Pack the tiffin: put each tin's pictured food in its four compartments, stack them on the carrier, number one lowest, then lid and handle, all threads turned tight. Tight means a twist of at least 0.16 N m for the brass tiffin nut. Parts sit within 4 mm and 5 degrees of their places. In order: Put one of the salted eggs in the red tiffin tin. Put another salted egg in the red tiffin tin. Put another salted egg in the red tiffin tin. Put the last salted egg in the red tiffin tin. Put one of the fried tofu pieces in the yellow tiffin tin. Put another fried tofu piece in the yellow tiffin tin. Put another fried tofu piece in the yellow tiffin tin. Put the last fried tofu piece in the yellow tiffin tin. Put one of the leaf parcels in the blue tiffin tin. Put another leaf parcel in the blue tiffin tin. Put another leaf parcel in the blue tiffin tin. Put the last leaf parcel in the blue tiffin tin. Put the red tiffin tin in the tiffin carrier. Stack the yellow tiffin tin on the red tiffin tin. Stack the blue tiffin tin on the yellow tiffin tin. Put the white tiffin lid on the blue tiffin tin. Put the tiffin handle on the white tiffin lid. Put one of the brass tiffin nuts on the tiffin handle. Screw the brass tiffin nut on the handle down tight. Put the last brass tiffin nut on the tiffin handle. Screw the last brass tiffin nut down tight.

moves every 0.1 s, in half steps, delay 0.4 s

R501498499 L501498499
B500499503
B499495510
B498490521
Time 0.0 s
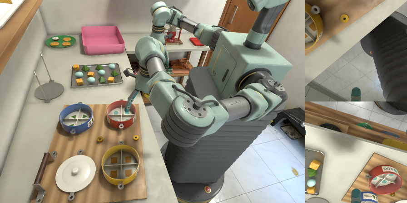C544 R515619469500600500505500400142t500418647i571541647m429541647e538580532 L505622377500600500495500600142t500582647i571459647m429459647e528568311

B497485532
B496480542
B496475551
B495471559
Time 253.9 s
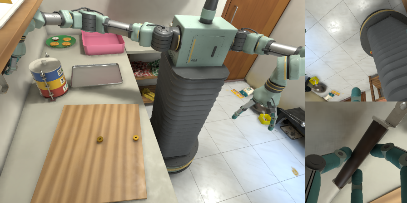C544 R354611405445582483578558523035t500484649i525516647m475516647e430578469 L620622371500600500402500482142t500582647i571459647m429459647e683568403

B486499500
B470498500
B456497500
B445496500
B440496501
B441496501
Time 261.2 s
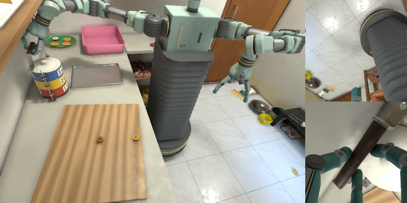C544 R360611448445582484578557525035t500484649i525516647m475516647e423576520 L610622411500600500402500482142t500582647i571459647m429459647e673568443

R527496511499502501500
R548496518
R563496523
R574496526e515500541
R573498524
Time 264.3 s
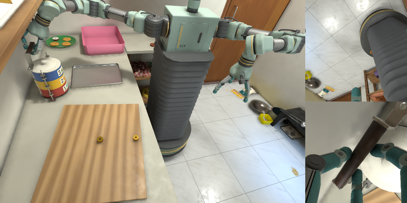C544 R360611448444581483578558524035t500484649i525516647m475516647e423577520 L610622411500600500402500482142t500582647i571459647m429459647e673568443

R573496524
R560496520e511502529
R545496515
R524498510
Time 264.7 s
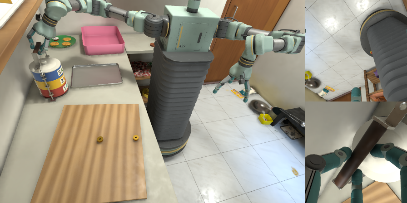C544 R370610451445581483578558523035t500484649i525516647m475516647e425576527 L610622411500600500402500482142t500582647i571459647m429459647e673568443

hold
hold
R501496501500498500500
hold
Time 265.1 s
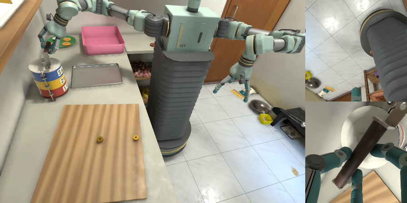C544 R378610453445581483578558523035t500484649i525516647m475516647e427576531 L610622411500600500402500482142t500582647i571459647m429459647e673568442

hold
R492496500
R478496494
R458496488
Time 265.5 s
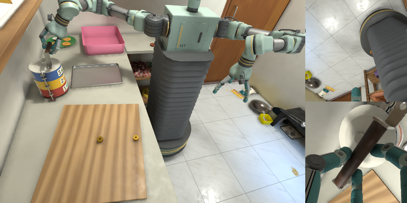C544 R379611454445582483578558524035t500484649i525516647m475516647e427576531 L610622411500600500402500482142t500582647i571459647m429459647e672568442

R441496482
R430496481
R430496481500500500500
R445496486
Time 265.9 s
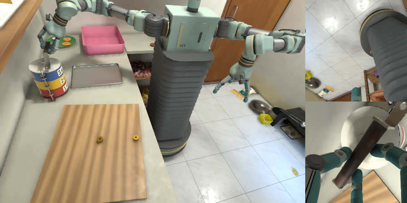C544 R375611452445582483578558524035t500484649i525516647m475516647e426576529 L610622411500600500402500482142t500582647i571459647m429459647e673568442

R461494491
R480494497
hold
hold
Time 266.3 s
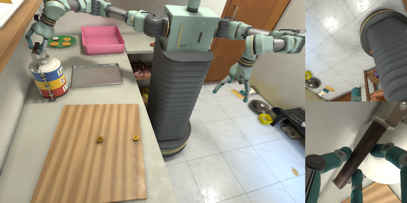C544 R363611449446582483579557524035t500484649i525516647m475516647e424576522 L610622411500600500402500482142t500582647i571459647m429459647e673568442

hold
R510498504e499508499
R521498508
R536496512501502499500
R545494515
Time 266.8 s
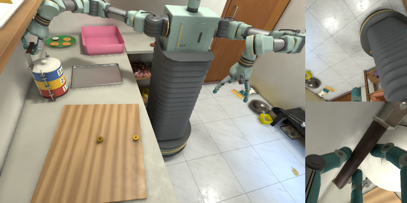C544 R360610448445582483578557524035t500484649i525516647m475516647e423576520 L610622411500600500402500482142t500582647i571459647m429459647e673568443

R543494517502502496500
R534496512
R520498509
hold
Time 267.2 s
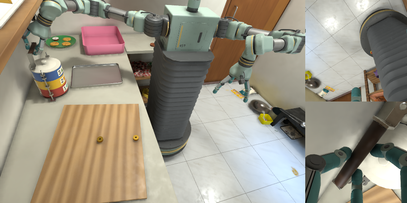C544 R363611448445582483578557524035t500484649i525516647m475516647e423576522 L610622411500600500402500482142t500582647i571459647m429459647e673568443

hold
hold
hold
R503496503
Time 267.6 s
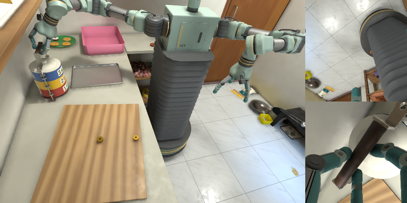C544 R369611450447583484580556524035t500484649i525516647m475516647e425575525 L610622411500600500402500482142t500582647i571459647m429459647e673568443

R503500503500498500500
R503506503
R503512503
R503514503
R501512501
hold
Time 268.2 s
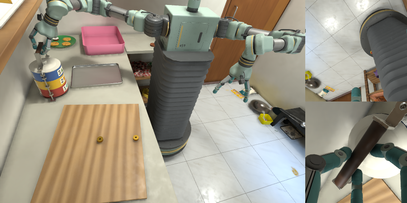C544 R369611451447583484580555524035t500484649i525516647m475516647e425575525 L610622411500600500402500482142t500582647i571459647m429459647e673568442

hold
R503496503
hold
hold
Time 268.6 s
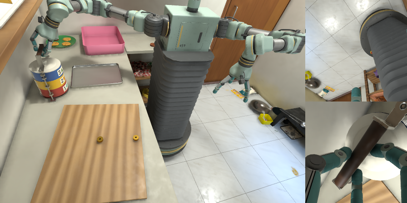C544 R369614451447583484580555525035t500484649i525516647m475516647e425576526 L610622411500600500402500482142t500582647i571459647m429459647e673568442

R501500504
R500504503
R501512501
R501516501
R503516503
R503510503
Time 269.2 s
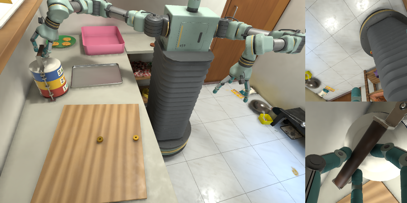C544 R369615451447583484580555525035t500484649i525516647m475516647e425577526 L610622411500600500402500482142t500582647i571459647m429459647e673568442

hold
hold
hold
Rt500502499i500499500m500499500
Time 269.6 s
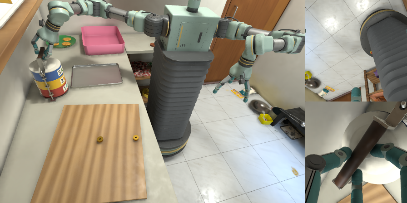C544 R369618451447583484580555525035t500484649i525516647m475516647e425578526 L610622411500600500402500482142t500582647i571459647m429459647e673568442

Rt500499500i500499500m500499500
Rt500499500i501501500m499501500
Rt500498500i503502500m497502500
Rt500497500i504502500m496502500
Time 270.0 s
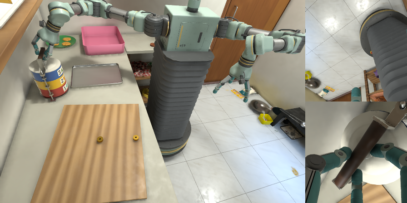C544 R369618451447583484580555525035t500484649i525516647m475516647e425578526 L610622411500600500402500482142t500582647i571459647m429459647e673568442

Rt500489499i507503500m493503500
Rt500483498i509504500m491504500
Rt500487498i506502500m495502500
Ri501499499m500499499
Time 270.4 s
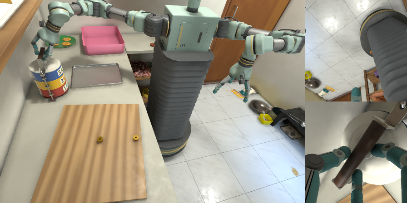C544 R369618451447583484580555525040t500481649i527518647m473518647e425578526 L610622411500600500402500482142t500582647i571459647m429459647e673568442

Rt500499499i497497499m504497499
Ri495497500m505496500
hold
hold
